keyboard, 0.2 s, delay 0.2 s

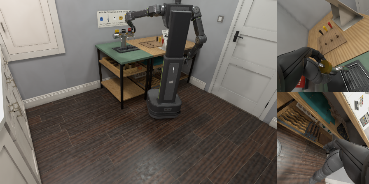R 702 855 2053, 19 98 -5, -25 10 96, 81, tips 13 -10 103, 18 89 104, 3 90 105, -11 90 102, -24 88 86. L -49 525 2339, -1 100 -1, -65 -2 -76, 38, tips 12 -13 104, 21 -65 105, 5 -64 105, -9 -35 49, -18 -33 45. Base. Camera 1515, 3 55 84, 100 -5 0

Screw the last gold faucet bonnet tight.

L> d1 q19 ring 0 0 2
